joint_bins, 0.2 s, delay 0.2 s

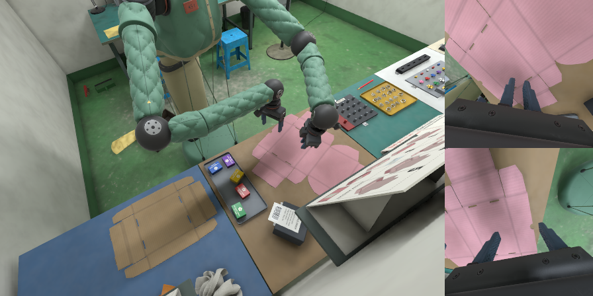R joints 64 38 -90 114 59 -83 168, 650 -72 110, 10 0 -99, -99 0 -10, 80. L joints 59 9 -67 72 62 -103 92, 826 -87 127, -18 6 -98, 57 -81 -15, 18. Torso joints 837. Base. Camera 990 -685 905, -45 37 -81, 73 68 -9

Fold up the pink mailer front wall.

128 128 128 128 128 128 128 185 129 130 126 125 142 128 169 1 128 128 128 128
